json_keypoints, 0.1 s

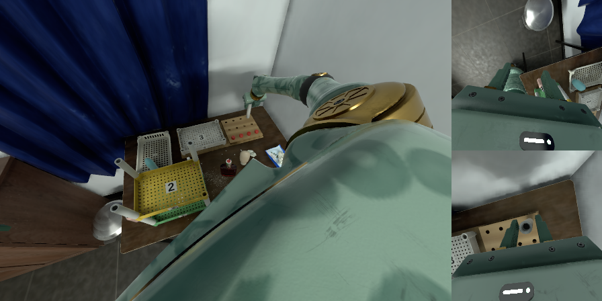R 458 -662 112, 36 -22 -91, -52 -85 0, 35. L 512 328 279, 8 -4 -100, 48 -87 7, 63. Base. Head -47 57. Camera 86 -52 703, 37 -40 -84, -74 -68 0
{"right": {"points": [414.1, -635.6, 220.7, 471.9, -638.4, 112.0, 443.3, -685.1, 111.9]}, "left": {"points": [502.0, 332.8, 398.2, 531.9, 291.9, 281.6, 491.8, 364.7, 275.6]}, "base": [0.0, 0.0, 0.000], "head": [-0.828, 0.990]}

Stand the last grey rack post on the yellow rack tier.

{"right": {"points": [414.5, -635.5, 220.9, 463.2, -653.2, 112.3, 452.8, -670.3, 112.2]}, "left": {"points": [502.3, 332.9, 397.9, 532.2, 292.0, 281.4, 492.0, 364.8, 275.4]}, "base": [0.1, 0.1, 0.000]}
